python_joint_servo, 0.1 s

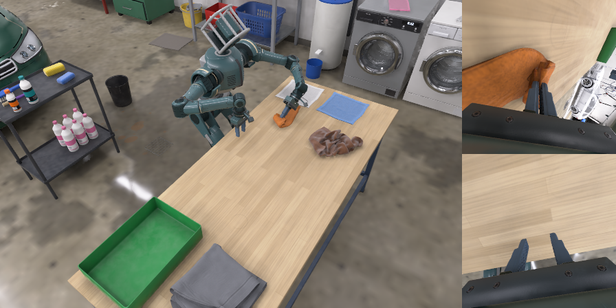R joints 122 73 -110 114 -78 95 -140, 387 -343 144, 1 0 -100, 0 -100 0, 42. L joints 69 37 -77 93 114 -61 30, 448 19 40, -17 -73 -66, -15 -65 75, 4. Torso joints 293. Base. Camera 1217 -1493 1350, -45 57 -69, 81 58 -4
right.servo_j([2.122, 1.277, -1.925, 1.994, -1.360, 1.662, -2.437])
right.gripper.move(0.042)
left.servo_j([1.207, 0.653, -1.348, 1.629, 1.987, -1.073, 0.527])
left.gripper.move(0.004)
torso.move(0.293)
base.move(0.000, 0.000, 0.000)

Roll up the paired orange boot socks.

left.servo_j([1.204, 0.655, -1.348, 1.629, 1.987, -1.073, 0.523])
left.gripper.move(0.014)
